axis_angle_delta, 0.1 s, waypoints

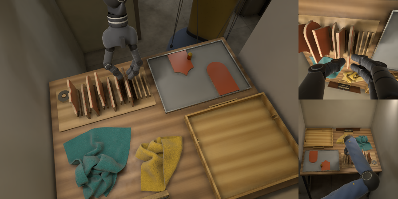R 911 -28 139, 34 19 -92, -74 66 -13, 15, tips 0 -20 177, 15 18 178, -15 18 178. Base. Camera 1184 265 711, -36 -25 -90, -52 85 -3

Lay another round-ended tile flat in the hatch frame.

position: 0.2 -0.1 0.0; rotation: -0.17 -0.93 -0.32 0.3; gripper: 1.5; thumb: 0.0 0.0 -0.1; index: 0.0 0.1 0.0; middle: 0.0 0.0 0.0
base: 0.0 0.0 0.0
